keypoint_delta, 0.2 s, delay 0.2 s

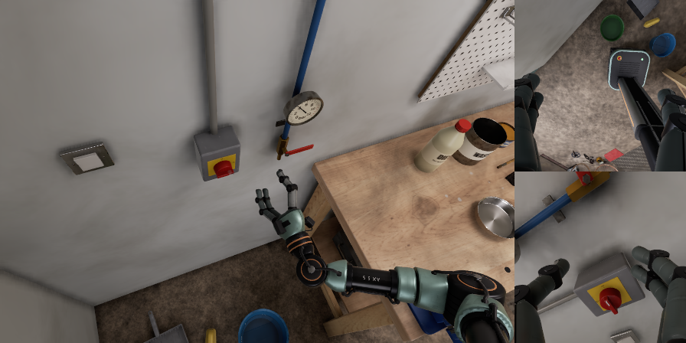R 101 740 388, -38 -1 93, -43 89 -17, 70, tips 0 -44 146, 12 43 147, -12 43 147. L -122 563 -520, 0 100 0, 40 0 92, 126, tips 0 75 145, 12 -74 147, -12 -74 147. Camera 1865, 7 86 50, 100 -9 0

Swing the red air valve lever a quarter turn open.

R582522553479485490526511510t500500500i500501500m500501500 L500500497499500501499500501
